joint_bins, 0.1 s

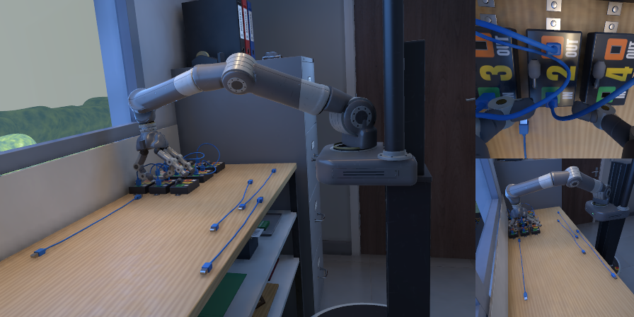R joints -29 61 -47 58 -109 -98 18, 740 103 55, -10 0 -100, -99 -2 10, 43, tips 0 -35 158, 30 123 159, 0 31 160, -30 124 157. Torso joints 710. Base. Camera -11 1330 378, 33 -92 -19, -94 -32 -9

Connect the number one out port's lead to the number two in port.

127 121 126 134 129 126 138 69 128 130 127 128 128 128 128 128 128 128 128 128 128 128 128 128
